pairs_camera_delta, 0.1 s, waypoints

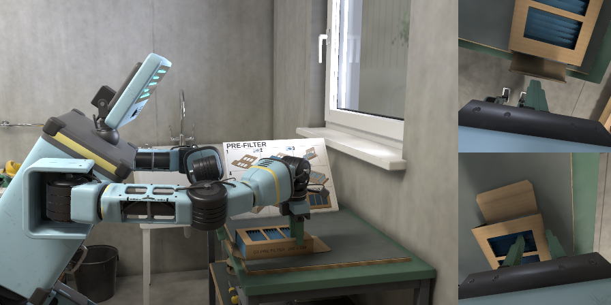R 198 248 1272, 7 97 23, 20 22 -96, 43. L -23 246 1281, 21 96 21, 21 17 -96, 0. Base. Camera 1294, -1 -98 -17

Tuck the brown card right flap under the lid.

R: position x=-1 y=+20 z=+4 rotation rx=-2.0 ry=-0.9 rz=+0.4 grip=-6 | L: position x=+2 y=+1 z=+1 rotation rx=+0.0 ry=-0.1 rz=+0.2 | base forward=+0 left=+1 turn_left=+0.0
